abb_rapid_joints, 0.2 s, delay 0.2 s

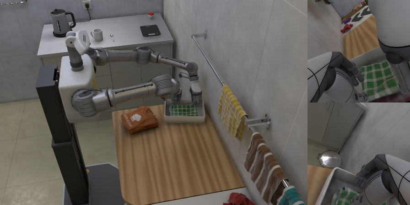R joints 97 16 -119 86 56 -16 61, 630 162 85, 0 -4 -100, 46 89 -3, 24, tips 15 30 134, 25 70 135, 7 70 135, -11 71 131. L joints 69 33 -64 54 112 -63 -64, 759 134 85, -1 -4 -100, -7 100 -4, 24, tips 15 -31 134, 25 -71 136, 6 -71 135, -12 -71 132. Torso joints 763. Base. Camera 240 -1406 1400, 12 76 -63, 98 -18 -3
T_ROB_R: MoveAbsJ [97.1,16.1,-119.4,86.3,55.5,-15.7,61.2], vmax, fine, tool0;
T_ROB_R: g_MoveTo 23.9;
T_ROB_R: Set_thumb [15.2,30.4,134.1];
T_ROB_R: Set_index [24.8,70.5,135.4];
T_ROB_R: Set_middle [6.7,70.4,135.0];
T_ROB_R: Set_ring [-11.1,71.2,131.2];
T_ROB_L: MoveAbsJ [68.7,33.5,-64.1,53.9,111.8,-63.4,-64.4], vmax, fine, tool0;
T_ROB_L: g_MoveTo 23.8;
T_ROB_L: Set_thumb [15.3,-30.7,134.1];
T_ROB_L: Set_index [24.8,-70.8,135.6];
T_ROB_L: Set_middle [6.4,-70.7,135.3];
T_ROB_L: Set_ring [-11.6,-71.1,131.7];
Set_torso [763.0];
Set_base [0.0,0.0,0.0];

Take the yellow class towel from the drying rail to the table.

T_ROB_R: MoveAbsJ [99.9,17.0,-119.7,88.2,57.9,-15.4,60.9], vmax, fine, tool0;
T_ROB_R: g_MoveTo 23.8;
T_ROB_R: Set_thumb [14.8,30.5,134.0];
T_ROB_R: Set_index [24.6,71.1,135.5];
T_ROB_R: Set_middle [6.6,70.4,135.0];
T_ROB_R: Set_ring [-11.7,71.7,131.1];
T_ROB_L: MoveAbsJ [69.5,35.4,-63.8,57.1,111.7,-64.0,-62.0], vmax, fine, tool0;
T_ROB_L: g_MoveTo 24.3;
T_ROB_L: Set_thumb [15.0,-30.1,134.4];
T_ROB_L: Set_index [24.8,-71.1,135.3];
T_ROB_L: Set_middle [6.6,-71.3,135.1];
T_ROB_L: Set_ring [-11.5,-71.1,131.6];
Set_base [0.2,0.0,0.0];
